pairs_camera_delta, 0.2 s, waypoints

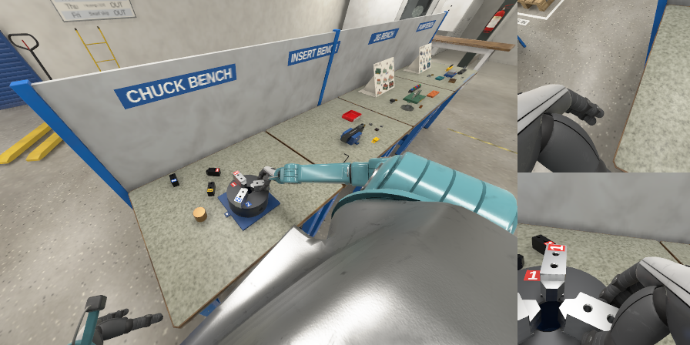R 9 55 803, -44 66 61, -13 -72 68, 26, tips 15 25 124, 21 66 124, 4 66 124. L -275 332 395, 41 31 86, 91 -24 -35, 96, tips 15 12 123, 21 -106 124, 4 -106 125. Base. Head -45 47. Camera 743, 0 -69 -73

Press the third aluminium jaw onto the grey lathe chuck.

R: position x=+0 y=+0 z=-3 rotation rx=-0.6 ry=+0.6 rz=-0.2 grip=-15 thumb thumb_x=+3 thumb_y=+35 thumb_z=-14 index index_x=-1 index_y=-20 index_z=-7 middle middle_x=+0 middle_y=-9 middle_z=-3 | L: position x=-1 y=-2 z=+1 rotation rx=-0.1 ry=+0.0 rz=+0.0 | base forward=+0 left=+0 turn_left=+0.0 | head pan=+0.1 tilt=+0.0
